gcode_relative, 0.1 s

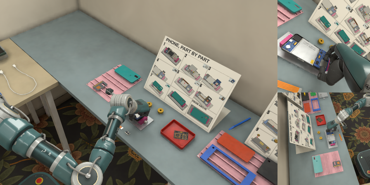R 541 -352 861, 3 3 -100, 100 -9 2, 10, tips 18 29 107, 18 64 108, 7 45 63, -10 43 56, -22 42 51. Base. Camera -52 -857 1798, 54 46 -71, 65 -76 0

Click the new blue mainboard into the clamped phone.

G91 G1 X0.0 Y0.0 Z0.0 A0.0 B0.0 C0.0 S0.0
